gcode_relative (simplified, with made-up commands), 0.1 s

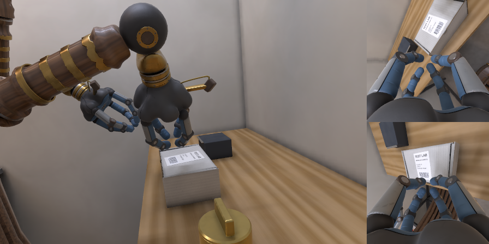R 595 -105 176, 11 54 -84, -74 -52 -43, 22, tips 0 -21 179, 22 0 179, 0 21 179, -21 0 179. L 469 83 189, 74 -9 -67, -20 -97 -9, 35, tips 0 24 179, 27 0 179, 0 -30 179, -7 0 178. Base. Camera 575 -656 319, 10 98 -19, 99 -12 -11

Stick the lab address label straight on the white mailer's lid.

T1 G91 G1 X0.9 Y-15.7 Z11.3 A1.5 B0.0 C-1.2 S22.4
T2 G91 G1 X0.2 Y-0.3 Z-0.1 A0.0 B0.0 C0.0 S34.9
